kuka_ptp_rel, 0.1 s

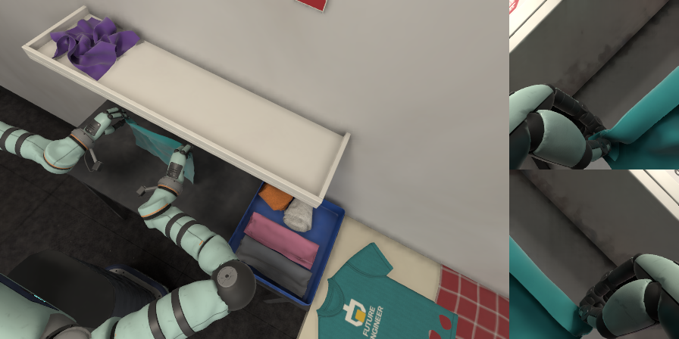R joints 98 64 -97 125 16 -89 140, 588 -125 1059, 80 11 -59, 58 8 81, 0, tips 14 39 101, 17 46 104, 4 46 104. L joints 76 58 -70 123 13 -85 119, 590 100 1059, 80 -13 -59, -58 9 -81, 0, tips 13 -37 103, 18 -48 105, 4 -46 104. Torso joints 216. Base. Camera 272 -413 1776, 45 11 -89, 45 -89 12

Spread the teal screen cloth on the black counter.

; hold
